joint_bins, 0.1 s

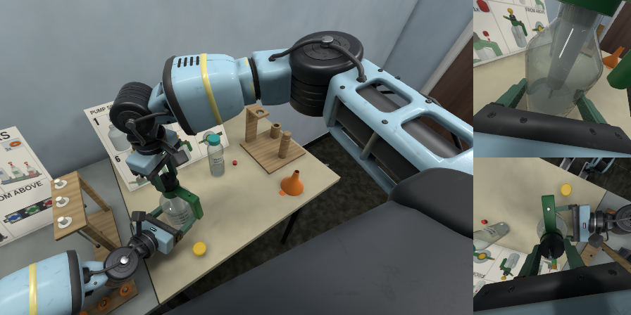R joints 115 9 -104 83 -83 78 -151, 498 1 970, 2 0 -100, -69 72 -1, 43. L joints 80 31 -113 96 -47 -27 -62, 494 4 804, 59 -72 -36, -77 -63 1, 91. Torso joints 466. Base. Head -24 47. Camera 147 -32 1384, 62 -28 -74, -41 -91 0

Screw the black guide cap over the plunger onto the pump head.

129 127 127 127 129 128 167 78 128 128 128 128 128 128 128 196 128 128 128 128 128 128
